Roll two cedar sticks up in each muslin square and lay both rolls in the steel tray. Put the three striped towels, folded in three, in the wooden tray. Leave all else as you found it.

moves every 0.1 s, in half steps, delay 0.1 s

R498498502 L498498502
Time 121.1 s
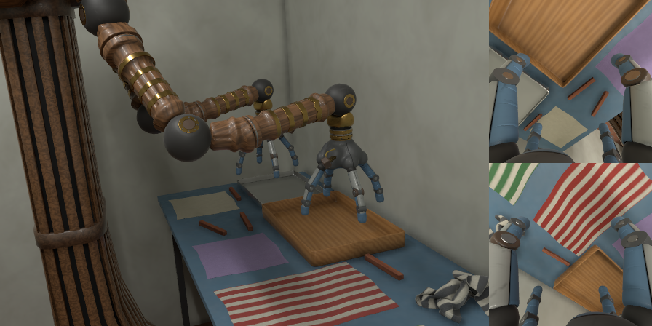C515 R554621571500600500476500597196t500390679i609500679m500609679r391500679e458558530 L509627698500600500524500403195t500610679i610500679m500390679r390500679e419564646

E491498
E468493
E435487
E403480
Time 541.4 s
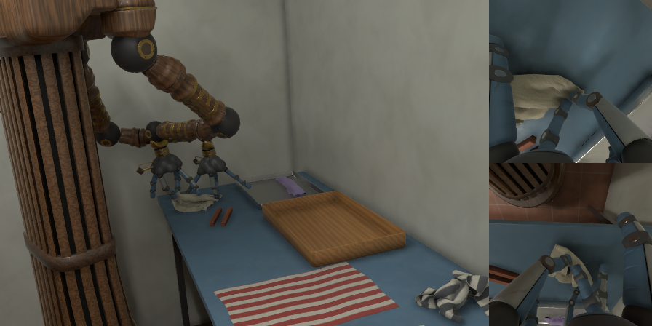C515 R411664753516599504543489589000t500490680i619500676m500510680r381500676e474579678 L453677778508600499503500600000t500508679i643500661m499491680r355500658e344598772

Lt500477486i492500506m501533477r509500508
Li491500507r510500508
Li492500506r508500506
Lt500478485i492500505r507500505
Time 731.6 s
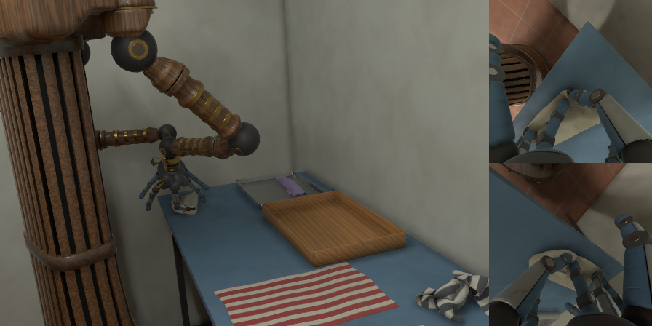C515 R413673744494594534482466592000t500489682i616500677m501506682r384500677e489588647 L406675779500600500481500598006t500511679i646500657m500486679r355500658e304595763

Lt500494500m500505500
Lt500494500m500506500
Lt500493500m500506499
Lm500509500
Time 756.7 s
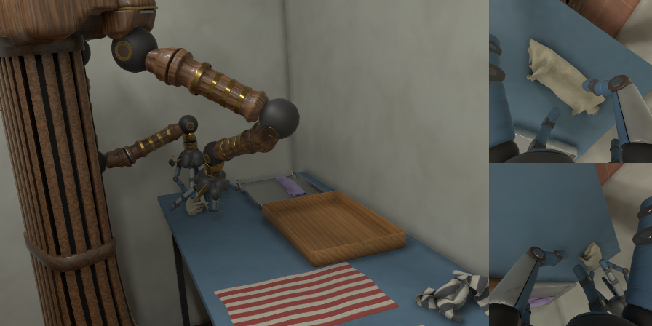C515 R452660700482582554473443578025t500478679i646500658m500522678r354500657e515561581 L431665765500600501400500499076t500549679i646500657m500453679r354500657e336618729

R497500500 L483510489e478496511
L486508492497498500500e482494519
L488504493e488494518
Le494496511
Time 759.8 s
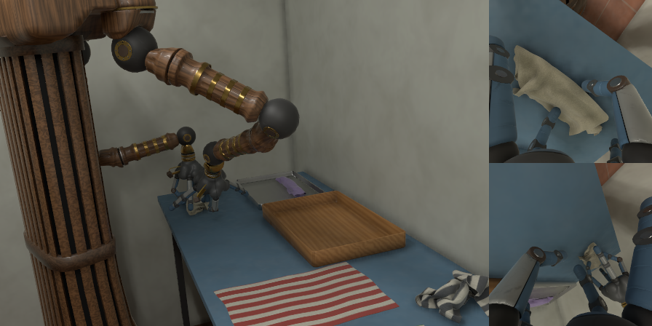C515 R451660701482582554473443578025t500478679i646500658m500522678r354500657e514562581 L428677765500600500400500497068t500544679i644500659m500456679r355500658e328615738

hold
Li502500498
Lt500497500i502500498m500503500
L500500500t500491500m500509500
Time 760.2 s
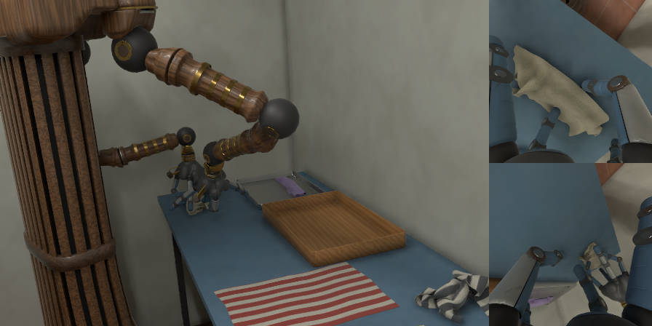C515 R451660701482582554473443578025t500478679i646500658m500522678r354500657e514562581 L428677765500600500400500497067t500543679i643500660m500457679r354500658e328615738

L503500500t500488500m500513500
L503498500t500488500m500513500
L503498500t500488500m500513500
L503498500t500496498m500506497r501500501
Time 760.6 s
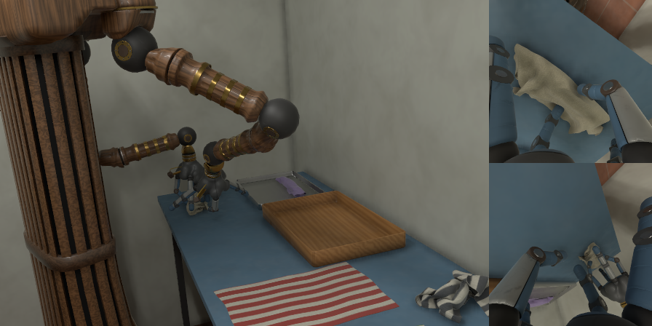C515 R451660701482582554473443578025t500478679i646500658m500522678r354500657e514562581 L429677765500600500400500497041t500530680i643500661m500469680r354500658e329615738

L503500500t500491496i499500500m500513494r506500505
L503500500t500488495i495500504m500517492r508500506
L501498498i493500506r508500506
Li494500504r508500506
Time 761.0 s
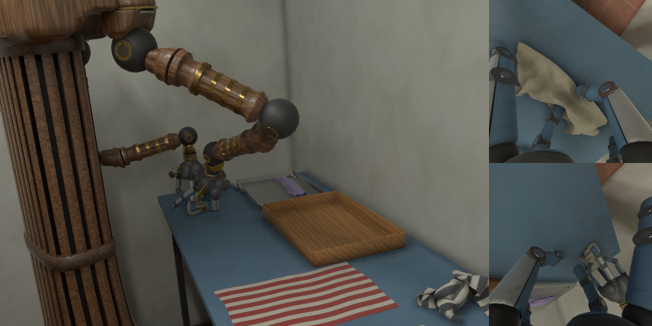C515 R451660701482582554473443578025t500478679i646500658m500522678r354500657e514562581 L430677765500600500400500497033t500526679i635500667m500473678r362500664e330615737

L498502499i496500503r508500505
Li496500503r508500505
Li494500503r508500505
Li498500502r508500505
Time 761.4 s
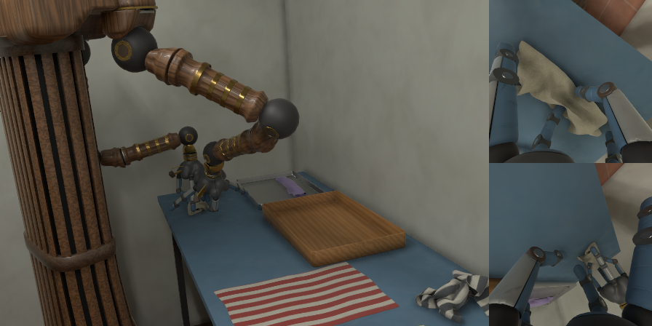C515 R451660701482582554473443578025t500478679i646500658m500522678r354500657e514562581 L430677765500600500400500497033t500526679i629500671m501473679r372500670e330615737

Li498500501r508500505
Li495500503r509500504
Li495500503r508500504
hold
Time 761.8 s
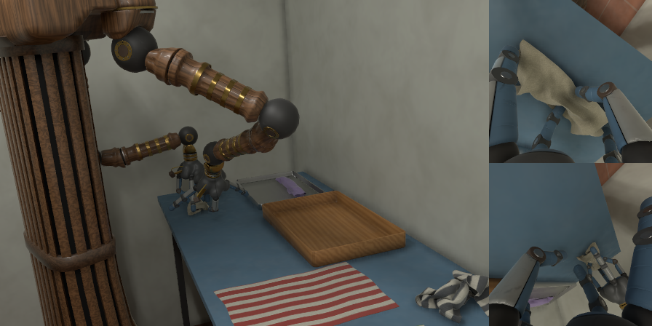C515 R451660701482582554473443578025t500478679i646500658m500522678r354500657e514562581 L430677765500600500400500497033t500526679i624500674m501473679r382500676e330615737

Li498500501
hold
Li498500501
hold
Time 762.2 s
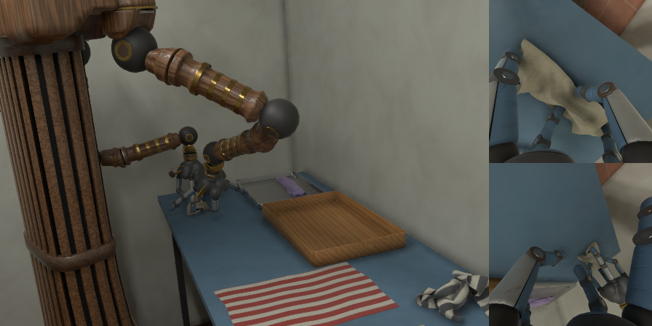C515 R451660701482582554473443578025t500478679i646500658m500522678r354500657e514562581 L430677765500600500400500497032t500526679i622500675m501474679r384500677e330615737

Li498500501
hold
hold
Li499500500
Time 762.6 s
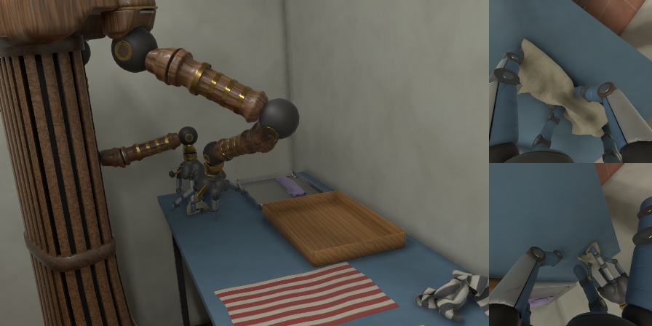C515 R451660701482582554473443578025t500478679i646500658m500522678r354500657e514562581 L430677765500600500400500497032t500526679i621500675m501474678r384500677e330615737

hold
Li498500500
Li497500501
Li496500501
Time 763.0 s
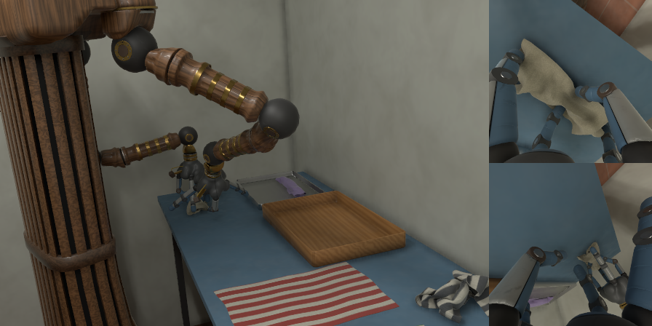C515 R451660701482582554473443578025t500478679i646500658m500522678r354500657e514562581 L430677765500600500400500497032t500526679i618500676m501474678r384500677e330615737

hold
hold
hold
hold
